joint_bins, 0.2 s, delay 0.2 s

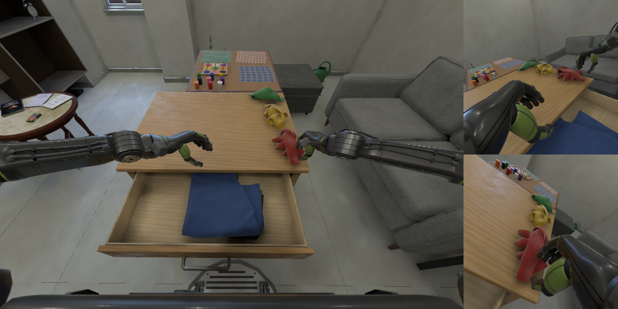R joints 88 62 -111 108 36 -42 79, 534 -271 830, 14 11 -99, 99 -3 13, 40, tips 15 20 124, 21 74 125, 4 75 125, -13 75 122, -28 77 109. L joints 90 59 -109 117 60 -15 57, 459 91 899, -2 -54 -84, -87 42 -25, 46, tips 15 -16 124, 21 -77 125, 4 -78 126, -12 -77 122, -28 -80 109. Torso joints 370. Base. Head 0 50. Camera 99 0 1335, 64 0 -77, 0 -100 0

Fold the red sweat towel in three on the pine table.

120 124 129 125 117 127 134 104 128 128 128 128 128 128 128 128 128 128 128 128 128 128 128 128 128 128 128 128 128 128 124 128 128 128 128 128 128 128 128 128 128 128 128 128 128 128 128 128 128 128 128 128
